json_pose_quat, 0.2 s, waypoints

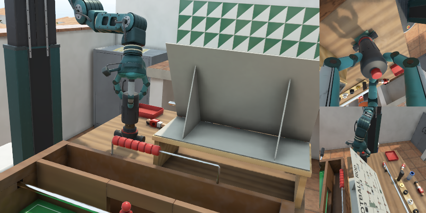R 594 -78 166, -18 19 -96, -64 72 27, 50, tips 0 -34 152, 29 17 152, -27 16 152. Camera 1301 -855 480, -57 76 -31, 79 61 6
{"arm": {"position": [0.594, -0.078, 0.166], "rotation": [0.051, 0.354, -0.926, -0.124], "gripper": 0.050, "thumb": [0.000, -0.034, 0.152], "index": [0.029, 0.017, 0.152], "middle": [-0.027, 0.016, 0.152]}}

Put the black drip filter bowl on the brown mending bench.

{"arm": {"position": [0.594, -0.078, 0.206], "rotation": [0.052, 0.349, -0.926, -0.137], "gripper": 0.036, "thumb": [0.000, -0.008, 0.142], "index": [0.003, -0.004, 0.137], "middle": [-0.002, -0.002, 0.139]}}
